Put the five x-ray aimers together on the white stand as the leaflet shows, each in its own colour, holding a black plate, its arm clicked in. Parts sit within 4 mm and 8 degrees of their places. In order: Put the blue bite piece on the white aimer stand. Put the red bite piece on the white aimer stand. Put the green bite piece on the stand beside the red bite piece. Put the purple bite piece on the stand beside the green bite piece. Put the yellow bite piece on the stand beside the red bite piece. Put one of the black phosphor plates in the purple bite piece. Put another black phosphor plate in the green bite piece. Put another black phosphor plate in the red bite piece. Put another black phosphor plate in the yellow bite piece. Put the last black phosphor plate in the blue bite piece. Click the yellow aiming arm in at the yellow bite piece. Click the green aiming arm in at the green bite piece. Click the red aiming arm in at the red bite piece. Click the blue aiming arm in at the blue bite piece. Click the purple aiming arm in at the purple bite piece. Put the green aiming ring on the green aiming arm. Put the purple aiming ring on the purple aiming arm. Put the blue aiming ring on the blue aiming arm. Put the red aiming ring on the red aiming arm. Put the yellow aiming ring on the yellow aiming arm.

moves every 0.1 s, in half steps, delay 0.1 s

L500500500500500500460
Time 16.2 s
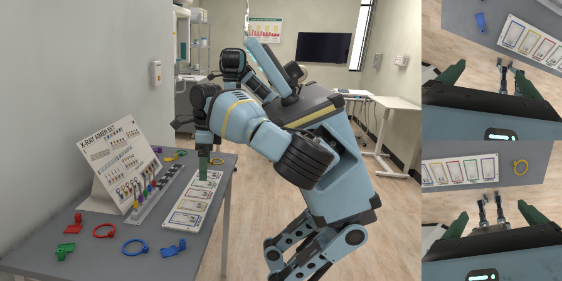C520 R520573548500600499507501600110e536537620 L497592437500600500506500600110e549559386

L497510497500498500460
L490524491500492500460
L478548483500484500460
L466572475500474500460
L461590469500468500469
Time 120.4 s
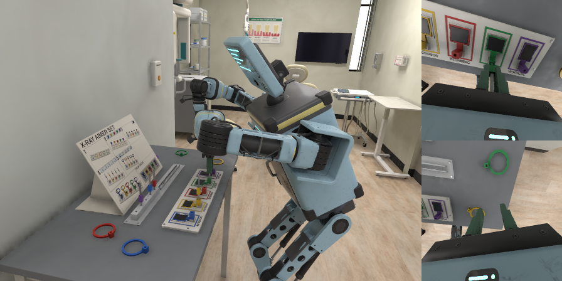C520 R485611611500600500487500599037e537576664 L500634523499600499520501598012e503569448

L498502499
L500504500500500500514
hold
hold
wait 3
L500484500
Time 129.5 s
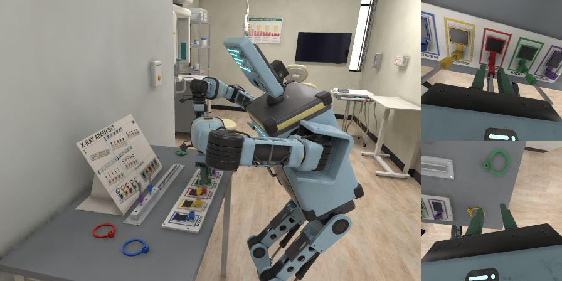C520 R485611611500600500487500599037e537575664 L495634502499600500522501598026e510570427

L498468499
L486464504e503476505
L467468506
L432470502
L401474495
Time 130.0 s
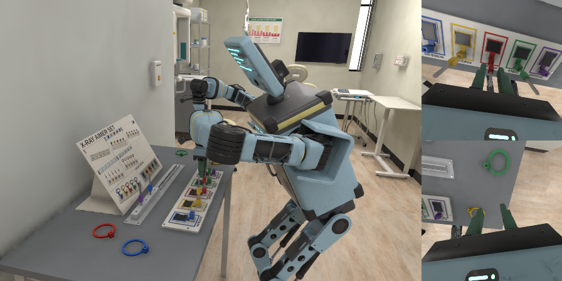C520 R485611611500600500487500599037e537575664 L492627502499600500522501598026e510566429

L388492476500498500500
L385510458e493514510
L386520450e492520512
L391524454e487522523
L406526471
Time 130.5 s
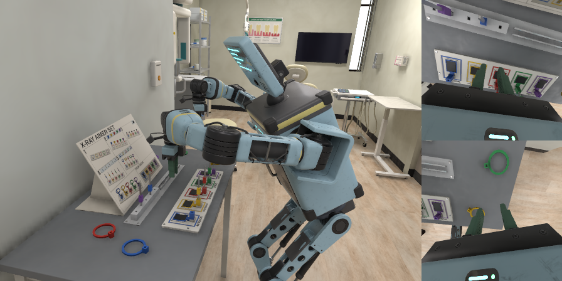C520 R485611611500600500487500599037e537575664 L462626494499600500521500598026e508570433

L427524492
L447522502
L465518506
L482512503
L493506502
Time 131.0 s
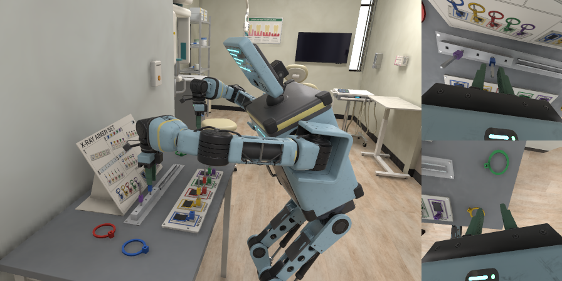C520 R485611611500600500487500599037e537575664 L444631491499600500521501598026e504575443

hold
hold
L500500500
hold
L500502500
L500512500
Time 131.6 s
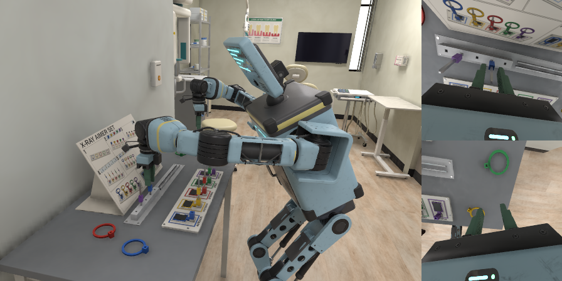C520 R485612611500600500487500599037e537575664 L443632491499600499521501598026e503575444

L501522498
L501526498
L500526500
L500520500
L498512499500498500500
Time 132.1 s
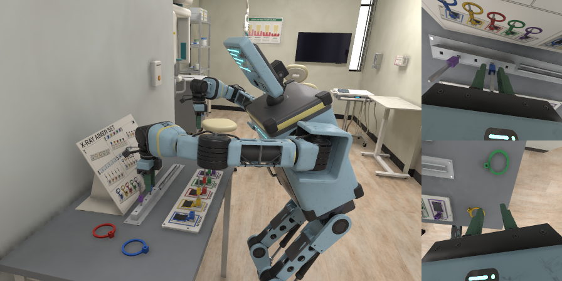C520 R485612611500600500487500599037e537575664 L443638491499600499521501598026e503578443

hold
hold
L502500501500500500474
hold
hold
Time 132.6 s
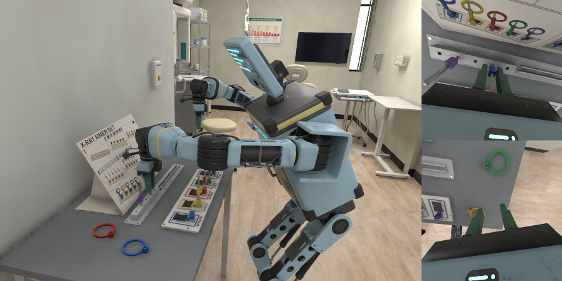C520 R485612611500600500487500599037e537575664 L443639491499600499520501598014e503579444

hold
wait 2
L500482500
L500466500
L503462499
L508470494
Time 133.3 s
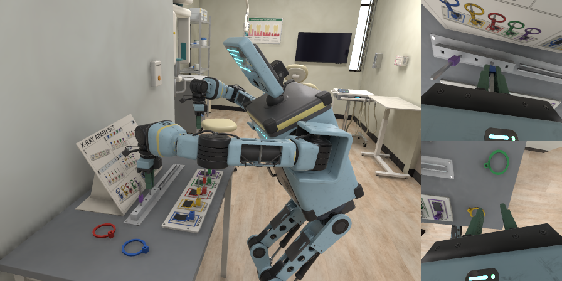C520 R485611611500600500487500599037e537575664 L443635491499600499520501598012e503577443

L530478476
L553484456
L573484439500502500500
L586484432e550478400
L589486429
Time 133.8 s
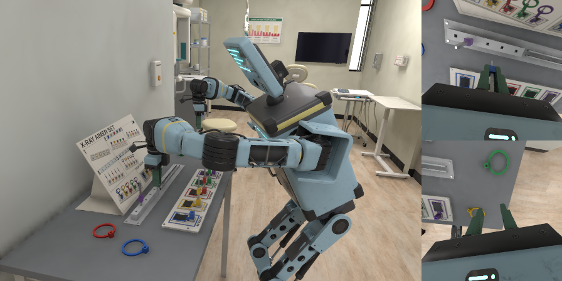C520 R485612611500600500487500599037e537575664 L454629482498600499521501598012e509573429

L591488430
L589490429
L586492430
L572496443
L555498458
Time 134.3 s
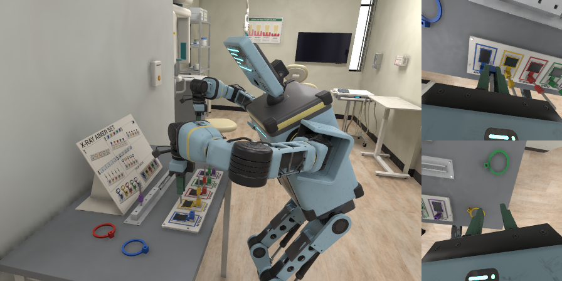C520 R485612611500600500487500599037e537575664 L481626462498600500521501598012e530571401

L530504476
L511510491
L501510498e503496499
Re497508501 L500506500
hold
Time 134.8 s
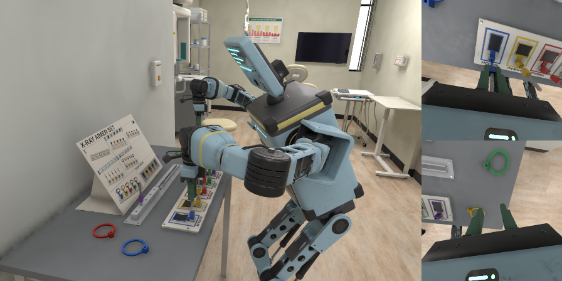C520 R485611611500600500487500599037e537576664 L486628458499600500521501598012e534571398

hold
hold
L500506500
L500510500
L500514500
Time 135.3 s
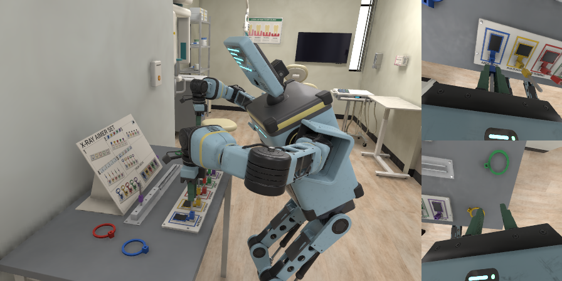C520 R485611611500600500487500599037e536576664 L486628458499600500521501598012e533571398

L500514500
L500518500
L500522500
L500524500
L500520500
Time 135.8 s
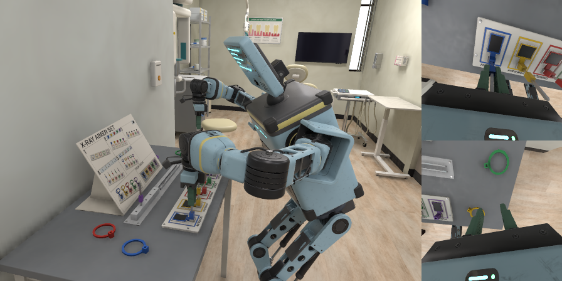C520 R485611611500600500487500599037e536576664 L486633458499600500521501598012e533573398

L500516500
L500518500
L500518500
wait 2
L500510500
L500504500
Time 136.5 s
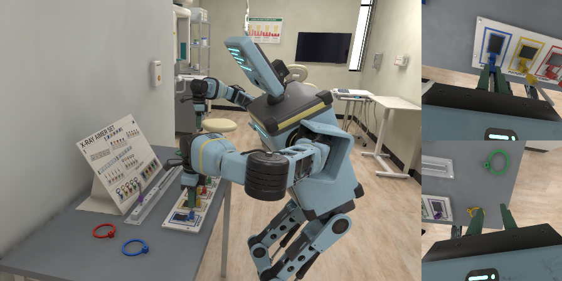C520 R485611612500600500487500599037e536576664 L486635458498600499521501598012e533574397

L500500500
L500496500
hold
hold
hold
